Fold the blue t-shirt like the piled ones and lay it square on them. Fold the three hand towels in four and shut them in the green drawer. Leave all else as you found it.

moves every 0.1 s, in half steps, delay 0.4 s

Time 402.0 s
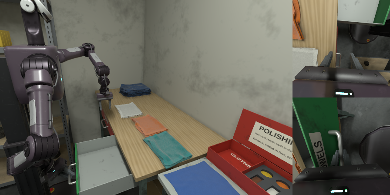C520 R401685413561575528432567468012e408593360 L426625513499600500409499459056e385520561

R469502490
R468502489
R468502489
R468502489
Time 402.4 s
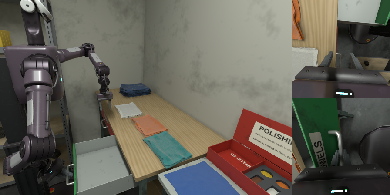C520 R398685412561575528432567468012e405593359 L426625513499600500409499459056e385520561

R469502490
R469502490
R468502489
R468502489
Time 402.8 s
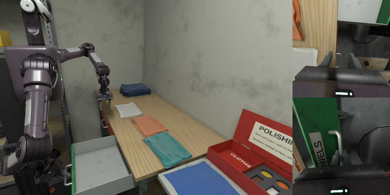C520 R396685411561575528432567468012e403593358 L426625513499600500409499459056e385520561

R468502489
R468502489
R469502490
R469502490
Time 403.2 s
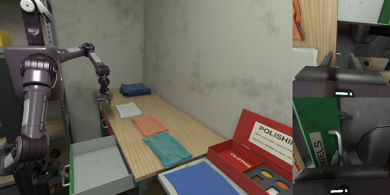C520 R394685409561574528433567468012e400593357 L426625513499600500409499459056e385520561

R468502489
R468502489
R468502489
R469502490
